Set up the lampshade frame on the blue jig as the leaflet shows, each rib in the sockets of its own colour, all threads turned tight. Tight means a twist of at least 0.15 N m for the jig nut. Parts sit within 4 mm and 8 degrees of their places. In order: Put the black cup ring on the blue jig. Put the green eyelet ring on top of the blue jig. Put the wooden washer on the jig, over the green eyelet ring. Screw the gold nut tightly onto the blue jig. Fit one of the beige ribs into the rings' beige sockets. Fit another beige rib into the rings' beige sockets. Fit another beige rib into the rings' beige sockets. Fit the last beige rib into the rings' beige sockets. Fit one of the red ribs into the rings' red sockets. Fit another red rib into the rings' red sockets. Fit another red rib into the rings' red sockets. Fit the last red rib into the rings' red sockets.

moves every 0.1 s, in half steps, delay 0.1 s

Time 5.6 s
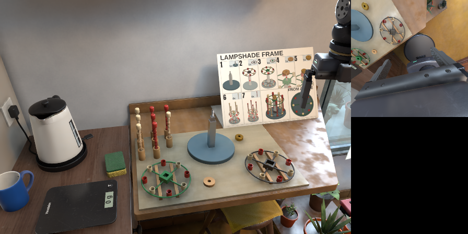C532 R593586396500600499599499486110e600515312

hold
B502505500
B505517500
R497500501 B510532499
B514543499
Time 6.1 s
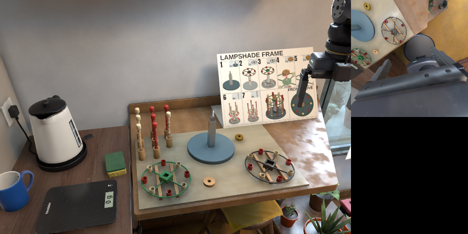C532 R591586397500600499599500486110e598515313

B516547499
B514542499
B510531499
B505516499
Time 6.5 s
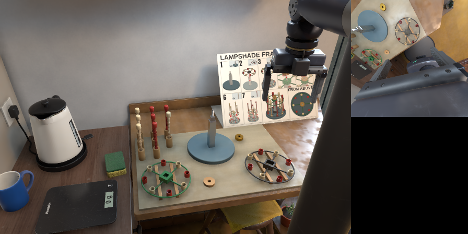C532 R572586406501600499599499486110e580515322

hold
hold
hold
hold
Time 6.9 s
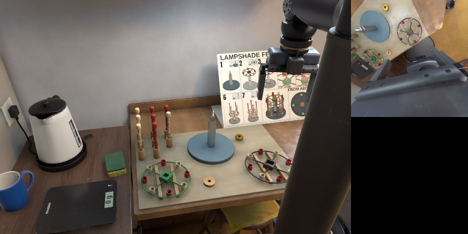C532 R569586408500600499599499486110e576515324

hold
hold
R502500501504494499460
R503504503509488498460
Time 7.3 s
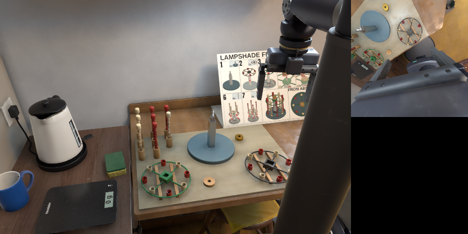C532 R569586408501600500599499486110e576515324

R505514504513482500460
R508528507517476499460
R508540507519472499460
R508544507518472501461
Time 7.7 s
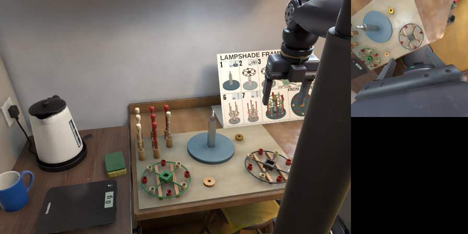C532 R570589409501600509600499499082e576515320

R508548509520472502500
R507550511522472503500
R506552508520470504500
R508552509519470506500
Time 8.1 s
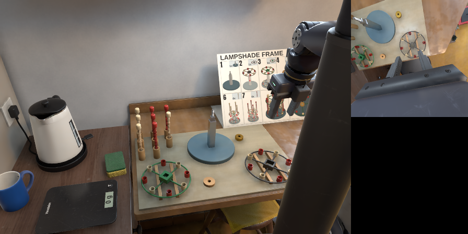C532 R571601411495597525597500524044e576515317

R508552509519472506500
R506554506519472508500
R505554506519472508500
R502554507519472508500
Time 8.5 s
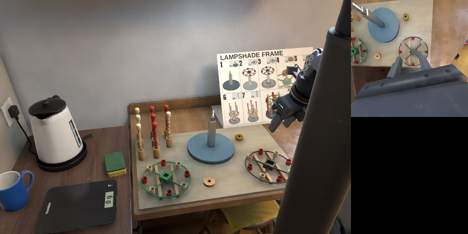C532 R572613413482592535590500544043e576515319

R503552505516470509500
R503552505515470511500
R503554505515470511500
R501554504515470511500
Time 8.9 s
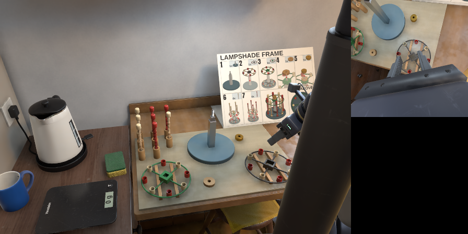C532 R573625414467585540578501562043e577515329

R499550502515472513500
R499546502515472513500
R498538499512478510500
R498528499508484509500
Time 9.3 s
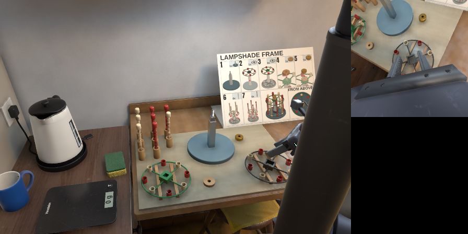C532 R573636414451577540564500577043e585518346

R498516499505490506500
R500508500501494502500
hold
hold
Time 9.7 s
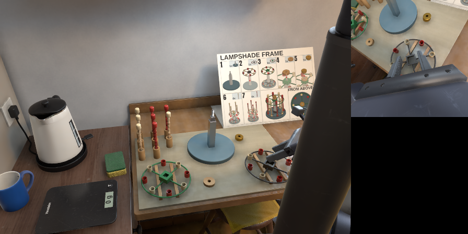C532 R572639414446574539559500581043e589521353

R501500498
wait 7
R501514498
R501530498
R501536498500498500500
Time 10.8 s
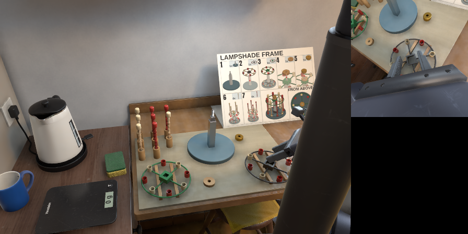C532 R572640414446574539559500581043e589522354

R501532498
R501522498502500499500
R501512498
R501504498500500500500
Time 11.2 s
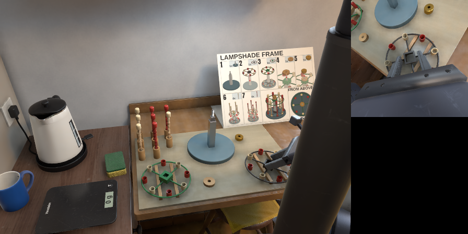C532 R572647414445574539558500581043e592525361

R500500500
hold
R500500500500500500460
R500500500500500500460
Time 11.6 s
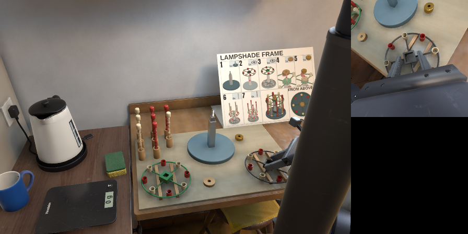C532 R572648414445574539558500581043e593525362

R501498498500500500460
R501498498500500500466
hold
hold
hold
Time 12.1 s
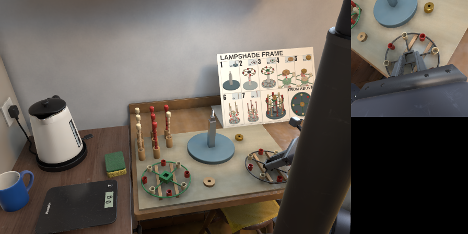C532 R572648414446574539558500581030e593525362

hold
R501478498500498500500
R498452499500494500500
R494426500500486500500
R487410500500476500500
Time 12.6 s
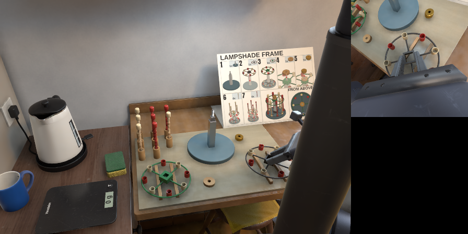C532 R572643414445574538556500583030e591523357

R477400506500470500500
R468402515499468502500
R455412526499466502500
R441422535499466502500
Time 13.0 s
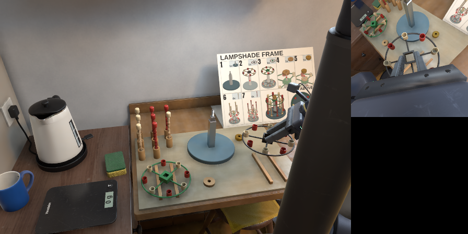C532 R566620416438575523535500594030e584518345

R430440544499466502500
R422454550501468502500
R419468553501470502500
R419476553502474501500
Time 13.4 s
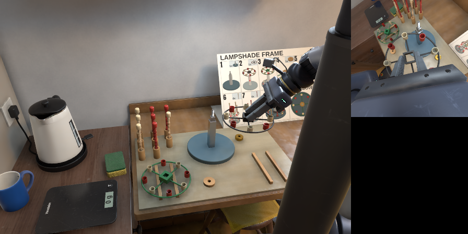C532 R553609425434575508514501599030e581519349

R419482553500474500500
R422484552499474502500
R437492542499478502500
R455498530501484502500
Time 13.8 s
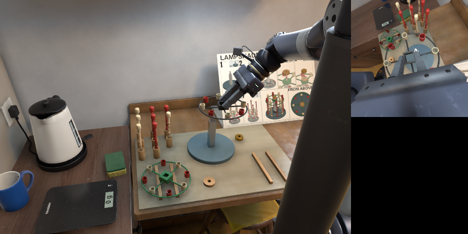C532 R533605438434575493491501600030e576524363

R476502518501490502500
R489502507502494501500
R498502501
hold
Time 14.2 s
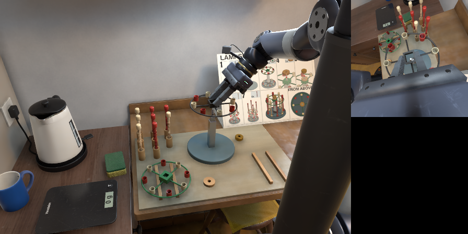C532 R528606441434575488483501599030e573528370

hold
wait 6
R503496497
hold
hold
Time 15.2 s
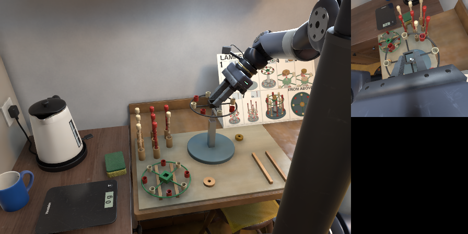C532 R528606441434575489484501599030e573528370

hold
R503520497
R504544495502500499500
R503556497
R501554496
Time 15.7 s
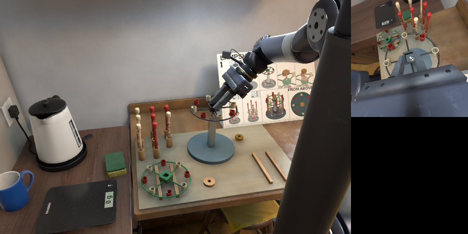C532 R528611441435575489484500599030e573529371

R501542498
R501528498
R502518499
R502512499
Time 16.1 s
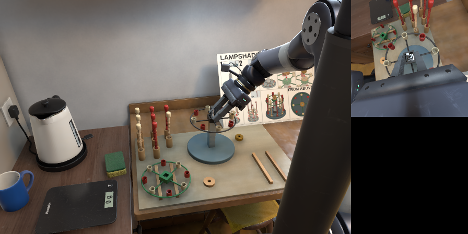C532 R528621441435575489484500599030e573531375

R503510497
hold
hold
R503522497
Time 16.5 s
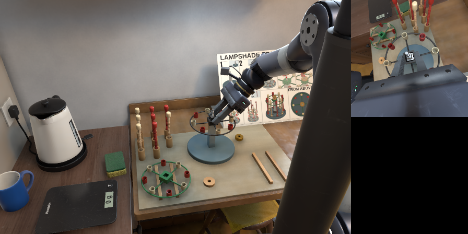C532 R528623441435575490484499599030e573532376

R503548497
R503574497
R503588497
R503582497
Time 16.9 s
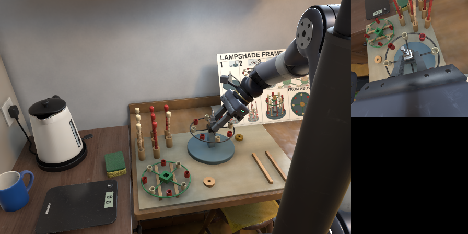C532 R528630441435575490484499599030e572535380

R505562497
R505536497
R503520497
R503508497
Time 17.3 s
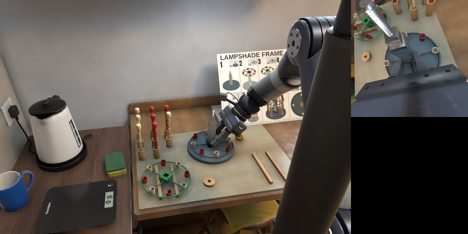C532 R528646440434575489484499599030e572541387

hold
hold
R503500497500500500513
hold
R502498499
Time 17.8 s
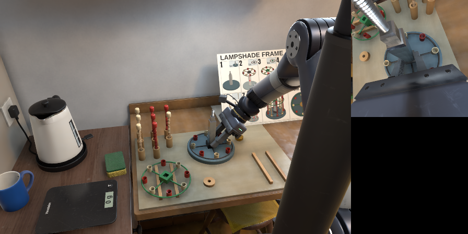C532 R528648440435575489484500599034e572542387

hold
R511488499
R525472501
R533448502501496496500
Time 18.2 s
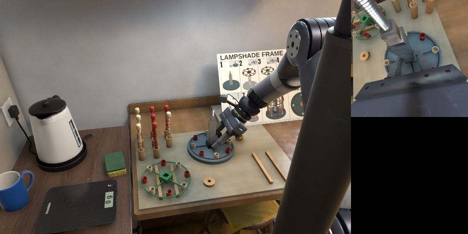C532 R528647440435575489484500599043e572541387

R531422501500492492500
R521406498502486488500
R514398496505482485500
R504394493506478481500
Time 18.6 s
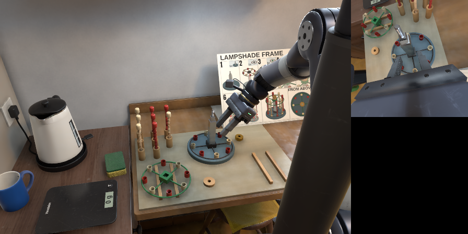C532 R534634441438578487480500598043e574535380

R497398489506478481500
R487416481506478481500
R473446471508478481500
R456482458508478481500
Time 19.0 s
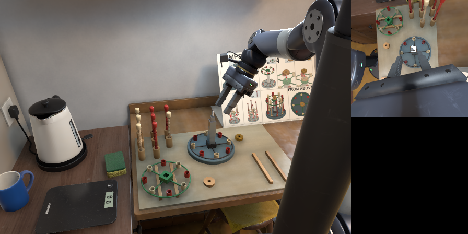C532 R534610439454587482462499593043e571529371

R442512445507478483500
R431532437509478484500
R427540436511478485500
R425542436511478485500
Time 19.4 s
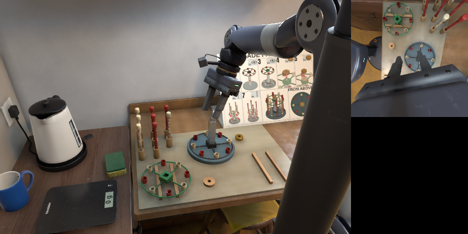C532 R522611428470593481447500585043e564525363

R427544436511480485500
R429546437513480483500
R433548440513478485500
R432552442515476486500
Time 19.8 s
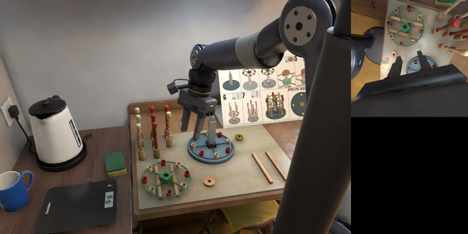C532 R508620416482597485436500577043e555524358

R435558445515478486500
R447556455514480488500
R465550471511484491500
R480538483508488494500
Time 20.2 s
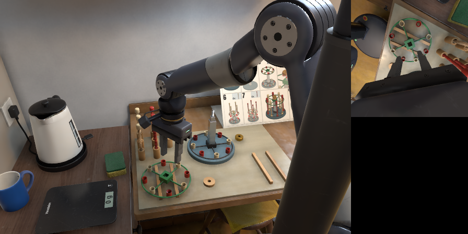C532 R492634403497600496422500563043e544527355

R492524493505494497500
R501512498
R502504499
R502500499500498500500
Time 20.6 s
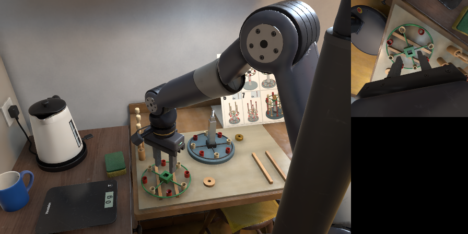C532 R489640401500600500419500559043e540529356

hold
hold
hold
R502514501
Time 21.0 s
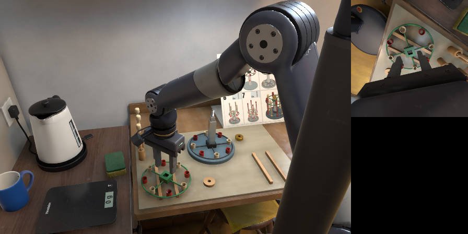C532 R489640401500600500418500558043e540529356

R502530501
R502538501
R502532501
R502522501
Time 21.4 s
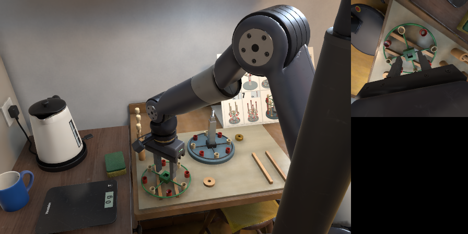C532 R489647401500600500418501558043e538531358

R500512500
hold
hold
R502498499499500502460
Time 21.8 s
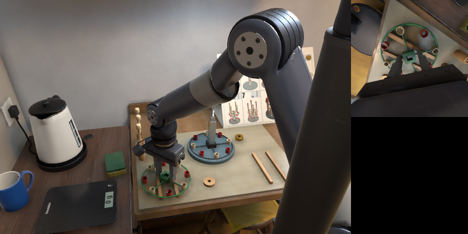C532 R489649401500600500418500558043e536533359

R502500499499500502460
R502500499500500500460
hold
hold
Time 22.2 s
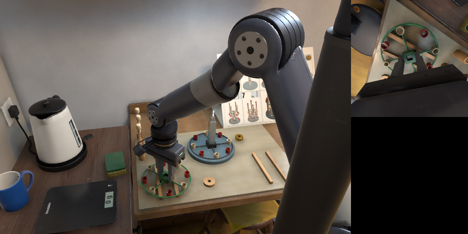C532 R489649401500600500418500558031e537532359

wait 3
R502476499500502500500
R504450501500506500500
R507422504500514500500
R512404510500522500500
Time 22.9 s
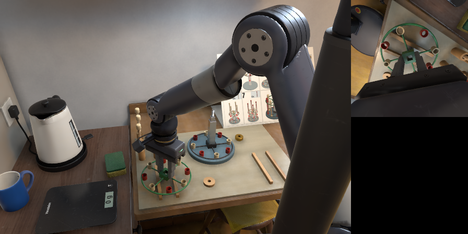C532 R490644401500600500420500560030e539530358

R519394518500528500500
R531398528500532500500
R544408541500534500500
R555420552498534499500
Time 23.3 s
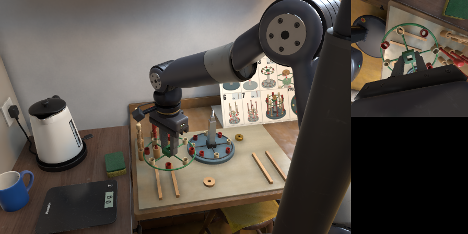C532 R493623405500600500433500574030e548525352

R565438561498532499500
R571454568500530500500
R574464573500528500500
R575472575500526500500
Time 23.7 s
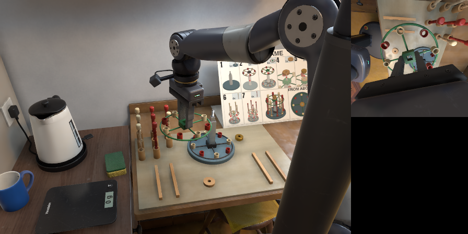C532 R507609418499600499453501588030e555523353

R575480575501528498500
R573488570501528498500
R560498556500524500500
R544508541500520500500
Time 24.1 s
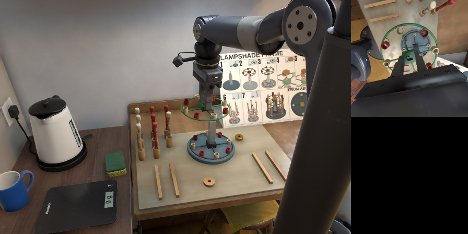C532 R520605433500600498470501596030e559525361

R523512520500514500500
R508512507
R504504499502502501500
R502500499
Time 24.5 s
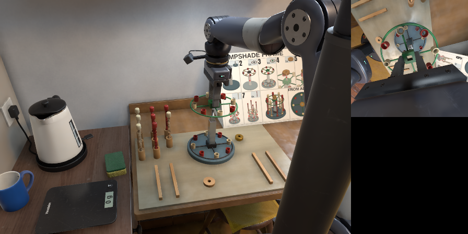C532 R528607441499600498483502599030e560527365

hold
hold
hold
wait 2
R501518498
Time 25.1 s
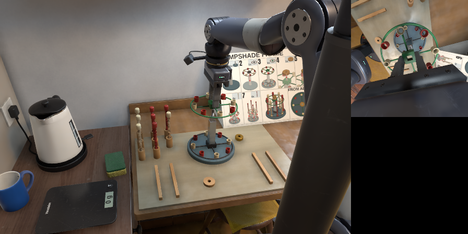C532 R528608441499600499484501599030e560527365

R501538498502500499500
R501544498
R502536499
R502530499
